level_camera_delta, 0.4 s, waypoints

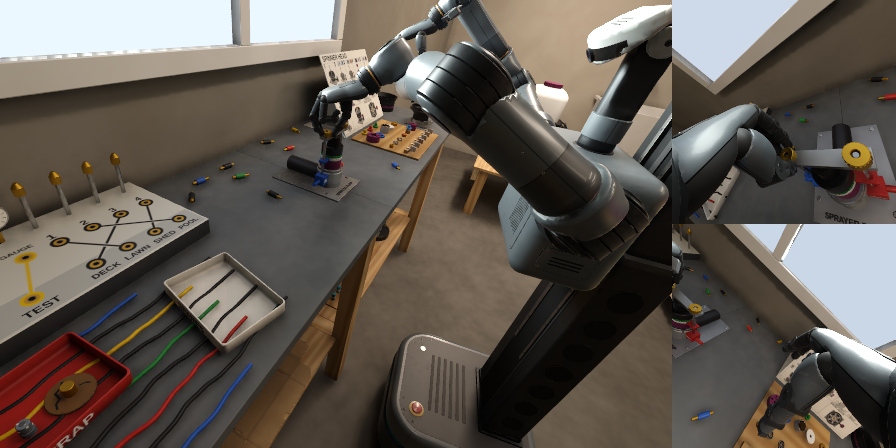R 226 148 1073, 0 100 0, -95 0 31, 96, tips 17 -13 122, 29 106 123, 6 107 125, -18 107 121. L 14 272 796, -13 99 -1, 99 13 9, 16, tips 17 -28 123, 25 -62 125, 6 -60 124, -13 -40 62. Base. Camera 442, 8 57 82, 99 -13 0

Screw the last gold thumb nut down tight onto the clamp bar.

R500500500t500500500 L499499500500532500484t507451471i498528486m500523486r500500496 B500500500
